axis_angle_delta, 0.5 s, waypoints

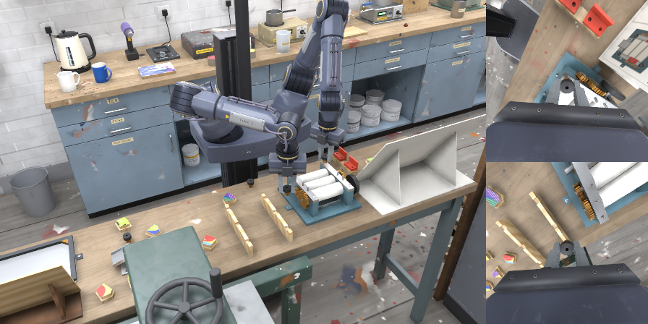R 533 -96 156, 0 0 -100, 46 89 0, 26. L 383 140 116, 0 0 -100, 87 50 0, 24. Base. Camera 1437 -578 964, -77 29 -57, 38 92 -5

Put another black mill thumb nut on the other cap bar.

right position: 0.6 9.6 -1.0; rotation: 0.02 -0.01 1.00 14.4; gripper: 0.0
left position: 0.0 0.1 -0.2; rotation: 0.76 0.35 -0.55 0.8; gripper: 0.0
base: 0.0 0.0 0.0
